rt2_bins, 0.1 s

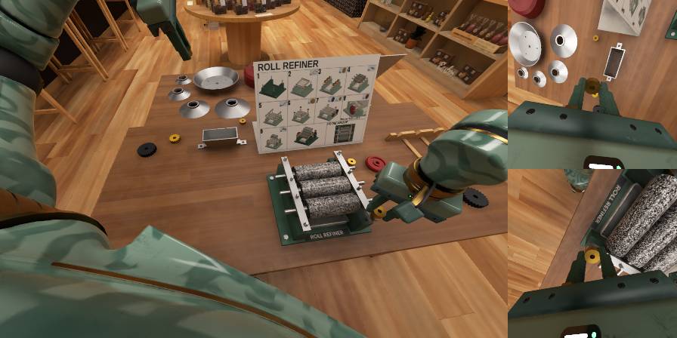R 393 -174 954, 0 0 -100, 23 97 0, 25. L 524 378 1149, 35 0 -94, -81 -50 -30, 25. Base. Camera 150 29 1320, 53 23 -82, 40 -92 0

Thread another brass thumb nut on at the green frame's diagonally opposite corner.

0 128 128 128 128 128 128 219 127 120 124 127 130 133 255 128 128 128
